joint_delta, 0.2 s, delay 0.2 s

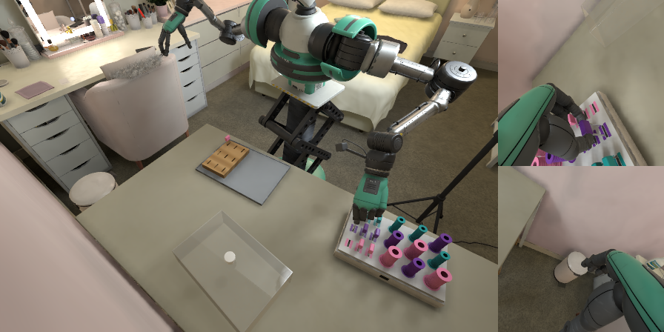R joints -4 63 48 129 74 -98 18, 382 -404 307, 0 0 -100, 100 0 0, 96, tips 15 -12 123, 21 106 124, 4 106 125, -13 107 122, -28 104 102. L joints 111 119 -115 122 49 -55 33, 350 547 109, -7 17 -98, -94 -35 1, 11, tips 15 -28 124, 16 -63 125, 7 -45 63, -10 -43 56, -22 -41 51. Torso joints 236. Base. Camera 823 643 719, -42 -54 -73, -78 63 -2

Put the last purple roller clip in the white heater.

L495491487481499517502489t502486497i502514496m500500500r500500500l500500500
